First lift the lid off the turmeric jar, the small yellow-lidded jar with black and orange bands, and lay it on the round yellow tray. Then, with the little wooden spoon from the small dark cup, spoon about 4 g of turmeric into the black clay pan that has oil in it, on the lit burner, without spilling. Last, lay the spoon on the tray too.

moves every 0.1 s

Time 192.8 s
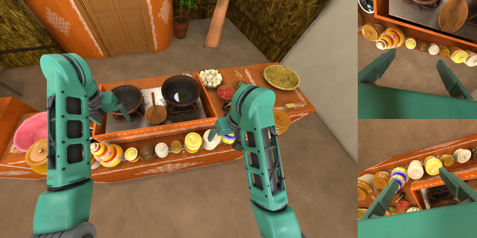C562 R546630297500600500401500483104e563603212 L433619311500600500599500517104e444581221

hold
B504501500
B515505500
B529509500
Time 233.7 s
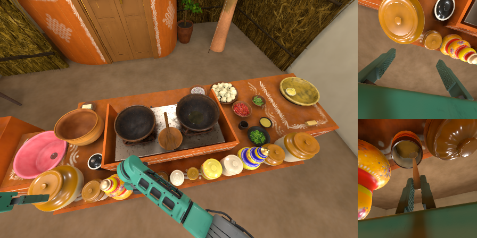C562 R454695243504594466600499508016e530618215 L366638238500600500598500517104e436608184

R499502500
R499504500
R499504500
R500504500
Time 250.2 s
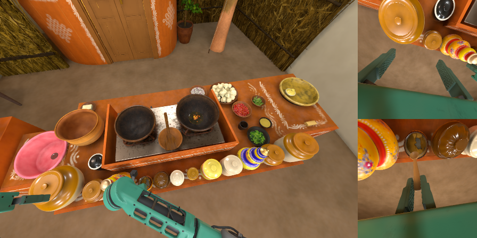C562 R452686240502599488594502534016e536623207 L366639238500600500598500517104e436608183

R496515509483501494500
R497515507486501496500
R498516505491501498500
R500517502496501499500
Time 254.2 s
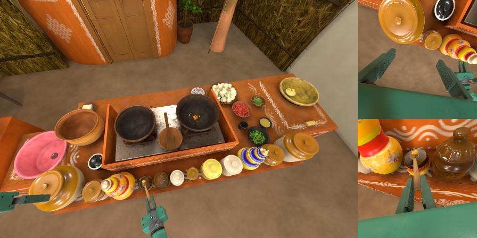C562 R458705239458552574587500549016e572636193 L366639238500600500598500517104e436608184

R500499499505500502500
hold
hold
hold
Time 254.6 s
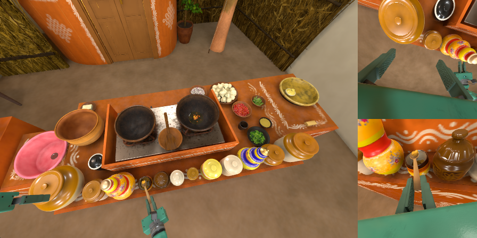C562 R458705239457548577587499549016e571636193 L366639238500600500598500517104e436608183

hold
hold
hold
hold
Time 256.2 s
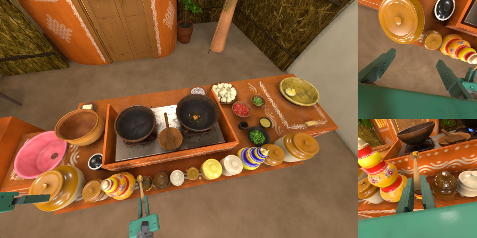C562 R457675244476530592597500525016e564635193 L366639238500600500598500517104e436608183

R528474538498514499500
R530477541498513499500
R531480541498513500500
R529481541498513500500
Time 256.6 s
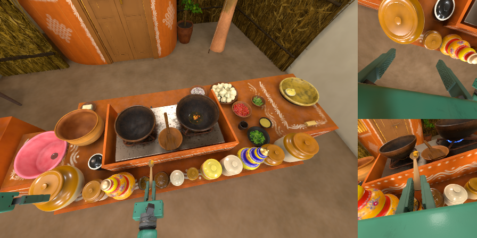C562 R468666260494534594600500506016e566634193 L366639238500600500598500517104e436608183

R530483541499513500500
R531483543499512500500
R532486544498511500500
R532490544497511500500
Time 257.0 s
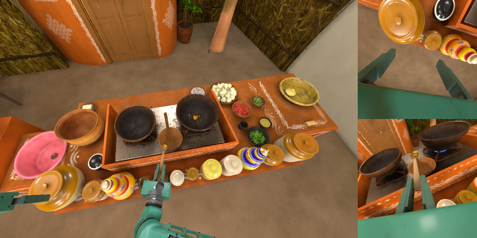C562 R481659278510537592599500489016e566634193 L366639238500600500598500517104e436608183

R532493545498510500500
R532496545498508501500
R534499546498507501500
R534501546497507501500
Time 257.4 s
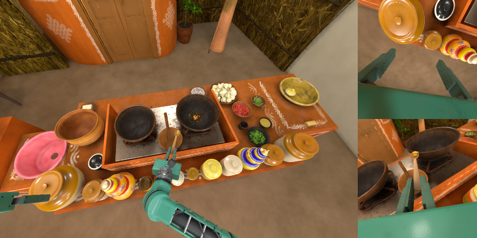C562 R494657296521540589597500477016e564634194 L366639238500600500598500517104e436608183

R533502546497507501500
R533502546497506501500
R533502546497506501500
R534502546497506500500
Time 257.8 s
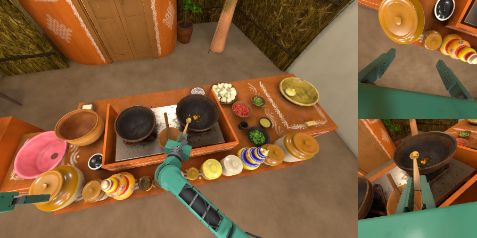C562 R506658312528544585595500469016e560633198 L366639238500600500598500517104e436608183

R533502546497506500500
R531503541497504498500
R525503528495499491500
R519503513492492484500
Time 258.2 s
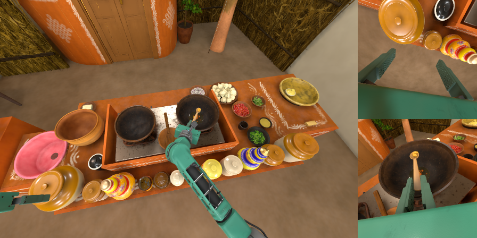C562 R520659330535547581593497462016e556632205 L366639238500600500598500517104e436608183

R514503502490487478500
R514502498488484473500
R513500497486482469500
R514498499485479465500
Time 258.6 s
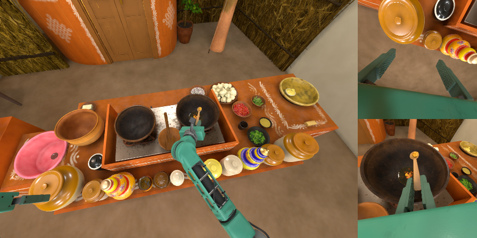C562 R527659331535548580589456487016e559632203 L366639238500600500598500517104e436608184

R515497500484478463500
R514495501484477462500
R512492503484478462500
R509491504484478462500
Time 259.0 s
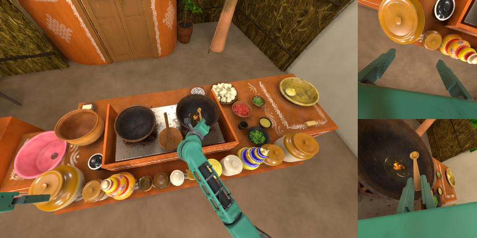C562 R532657331535548580552419525016e561631200 L366639238500600500598500517104e436608184

R506490506483478462500
R505490508483477462500
R502489509483477462500
R499488509483477462500
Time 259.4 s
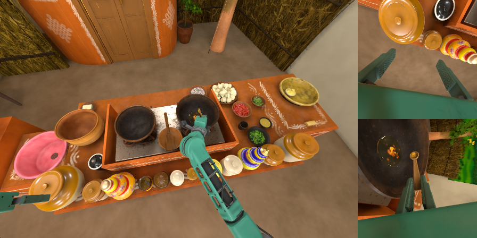C562 R534653334535548580493416553016e560629202 L366639238500600500598500517104e436608183

R495489510484478462500
R493490511484478463500
R491493510484479465500
R491494509485480468500
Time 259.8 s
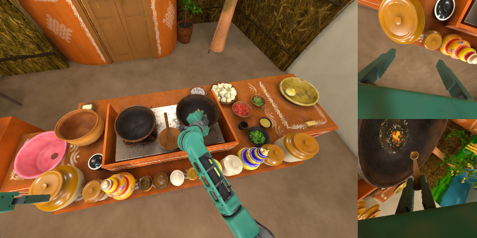C562 R532649338536548580438448559016e557626206 L366639238500600500598500517104e436608183

R491497508487483471500
R491498506490485475500
R491499505491488480500
R493500504493490484500
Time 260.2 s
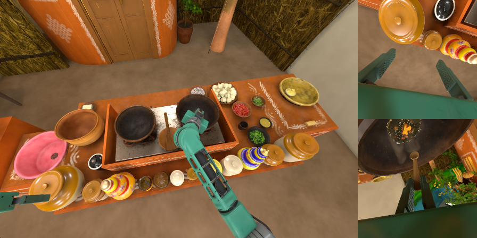C562 R528648341536548580414484548016e555624210 L366639238500600500598500517104e436608183

R495500503495493489500
R497501501497495493500
R499500500498498496500
hold
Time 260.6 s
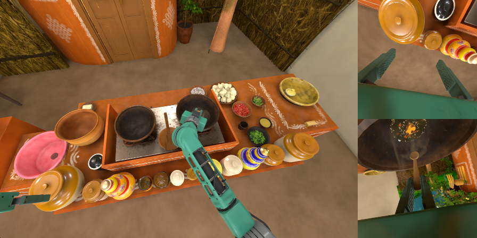C562 R527649342535548580409497542016e554623211 L366639238500600500598500517104e436608183

R500499500500500500500
hold
hold
hold
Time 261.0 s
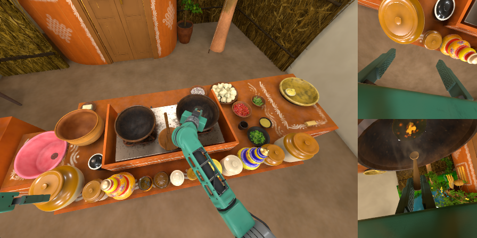C562 R527648342535548580409497542016e554623211 L366639238500600500598500517104e436608183

hold
hold
R501499498501502503500
R501497496503504506500
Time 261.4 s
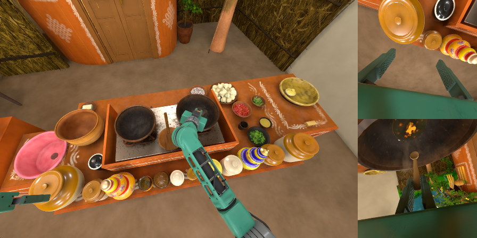C562 R527648342535548580410496543016e554623211 L366639238500600500598500517104e436608183

R501494491505507511500
R502492488507509516500
R502490483510513522500
R502490479512516526500
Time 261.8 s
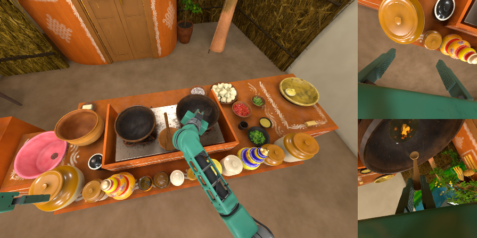C562 R528645337535548580419472552016e556624207 L366639238500600500598500517104e436608183

R500490475513519530500
R499490473514520534500
R497491472515521535500
R495494471515521535500
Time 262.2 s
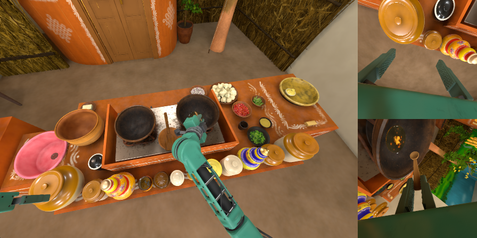C562 R527641326535548580457432559016e560626200 L366639238500600500598500517104e436608184

R488497469513522534500
R482499466510522532500
R473501463504521528500
R467504459498520526500
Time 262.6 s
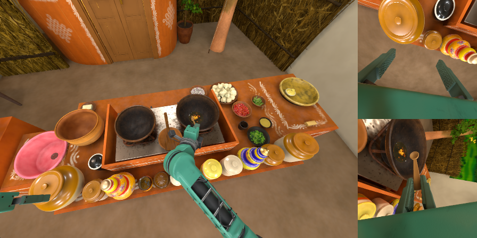C562 R520640312536553577510416553016e562627197 L366639238500600500598500517104e436608184

R462505456494518524500
R461506455492516522500
R460507454490516521500
R460507455490515521500
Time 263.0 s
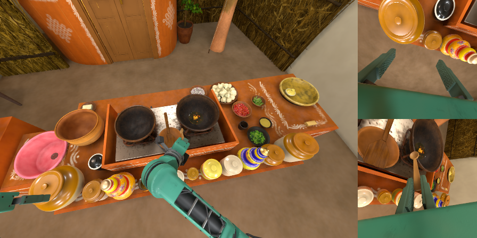C562 R505643294533570563548430553016e556625200 L366639238500600500598500517104e436608183

R460506456490515521500
R460506455489515521500
R461506455489515521500
R461506456490515521500
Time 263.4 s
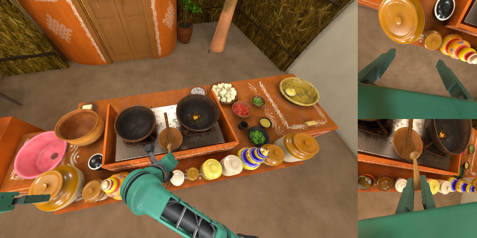C562 R489645276521586546576456547016e552623201 L366639238500600500598500517104e436608183

R462508456490515520500
R462509457491515520500
R463515458492513519500
R465520459492511516500
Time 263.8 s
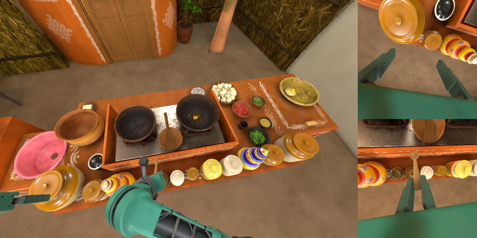C562 R474649258505594533593484532016e550626200 L366639238500600500598500517104e436608183

R468528462494509513500
R470534465495507510500
R473542469497504507500
R476545473498502504500
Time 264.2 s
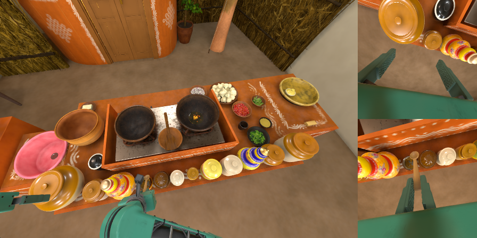C562 R462662244495596527597499523016e550631198 L366639238500600500598500517104e436608183

R480545477
R483540481
R488531487
R492521491
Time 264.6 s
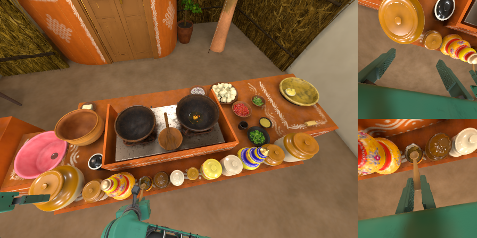C562 R455678236494596526598500522016e550633197 L366639238500600500598500517104e436608183

R495510496
R498504499
hold
hold
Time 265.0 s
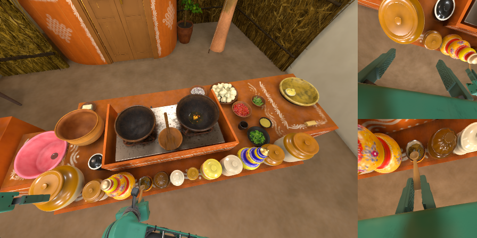C562 R454681235493596526598501522016e550633197 L366639238500600500598500517104e436608183

hold
R500502502497500500500
R499504504493500499500
R498507507487500497500
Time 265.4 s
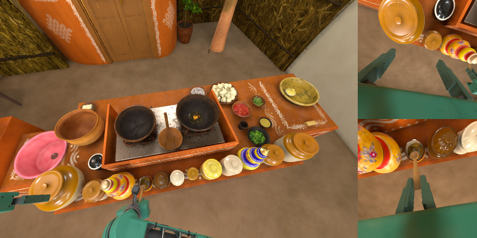C562 R454682236494597522598502522016e549633198 L366639238500600500598500517104e436608184

R497508508483500497500
R497510509481500497500
R498512510481500496500
R498514510481500496500
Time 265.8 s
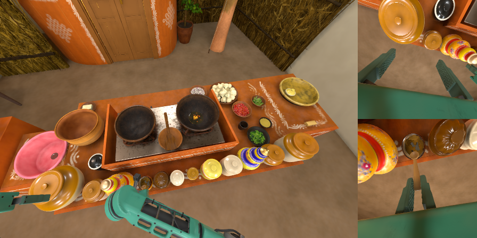C562 R453686239499600497598502522016e540630204 L366639238500600500598500517104e436608183

R498515510482500496500
R499515507485500497500
R499515505489500498500
R500517503494500499500
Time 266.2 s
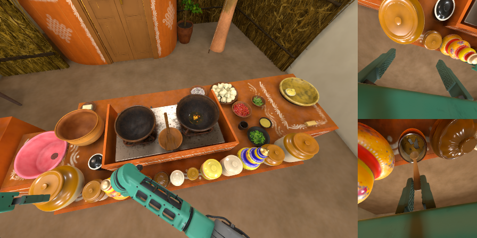C562 R452692242503597475598502521016e532627212 L366639238500600500598500517104e436608183

R500517502
R499512503502500501500
R498507505504501501500
R498503507504501501500
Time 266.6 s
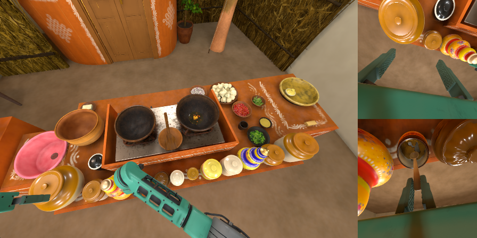C562 R452697244503597475598502521016e532626212 L366639238500600500598500517104e436608183

R498502508504501501500
R498502509505501501500
R498502509505501501500
R498502508505501501500
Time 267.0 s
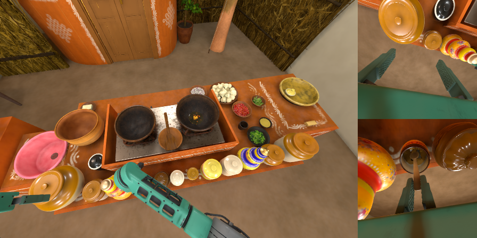C562 R451698247501598481598502520016e532627212 L366639238500600500598500517104e436608183

R498501508505501501500
R499503505507501501500
R500504501509501502500
R501506496513501503500
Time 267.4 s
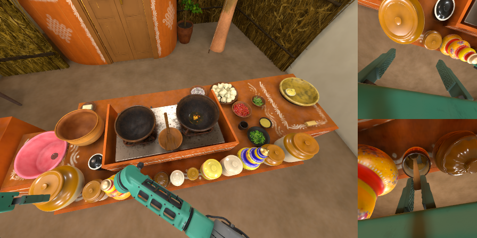C562 R451699249500599489598502519016e534628210 L366639238500600500598500517104e436608183

R502507492517500503500
R502508491519500503500
R501508492520500504500
R501509494519500504500
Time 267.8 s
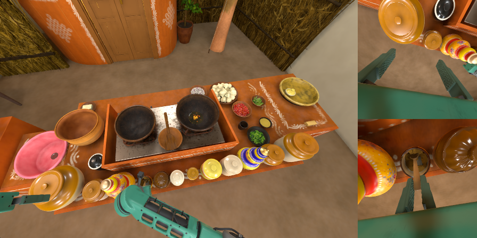C562 R451702246495599516598502519016e542633202 L366639238500600500598500517104e436608184

R501510494518500503500
R501507495515500503500
R500502497512500503500
R500500499510500502500
